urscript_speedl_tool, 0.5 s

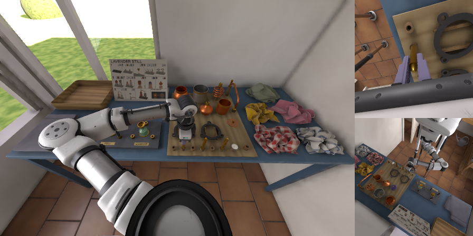R 33 508 317, 0 100 -1, 2 1 100, 15. Base. Camera 608, 0 74 68, 100 0 0

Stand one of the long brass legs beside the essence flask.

speedl(in_tool([0.147, -0.027, -0.084, 0.00, 0.00, 0.00]), a=5)
rq_move(255)
set_base([0.000, 0.000, 0.000])
